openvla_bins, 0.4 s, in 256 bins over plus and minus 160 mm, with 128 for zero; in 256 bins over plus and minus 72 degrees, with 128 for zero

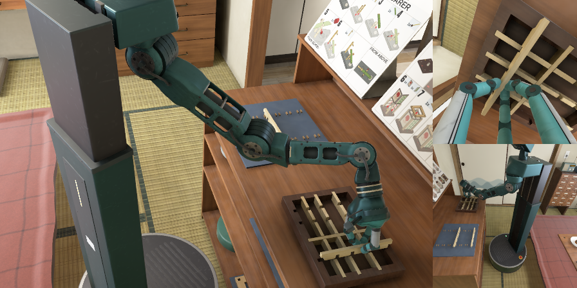R 375 258 1116, 1 84 54, -23 -53 82, 3, tips 0 -16 152, 5 3 151, -5 3 151. Base. Camera 1724, 4 -77 -64

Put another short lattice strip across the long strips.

126 132 132 126 128 127 37 128 128 128 128 128 128 128 128 128 128 128 128
